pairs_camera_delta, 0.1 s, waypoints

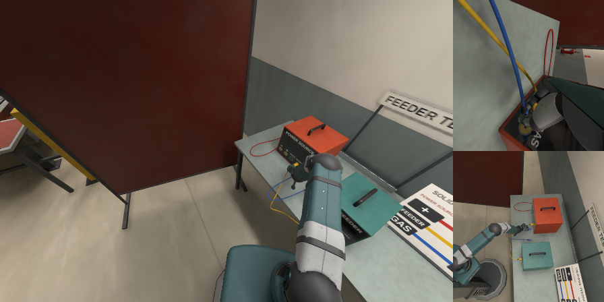R 501 154 1069, 73 29 62, -44 -51 74, 3, tips 15 34 124, 16 60 125, 7 45 62. Base. Camera 1749, 0 -68 -73

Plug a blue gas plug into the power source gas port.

position x=+13 y=-5 z=+4 rotation rx=+1.0 ry=+0.7 rz=-0.7 grip=-3 thumb thumb_x=+5 thumb_y=+37 thumb_z=-19 index index_x=+7 index_y=-36 index_z=-21 middle middle_x=+0 middle_y=+0 middle_z=+0 | base forward=+0 left=+0 turn_left=+0.0
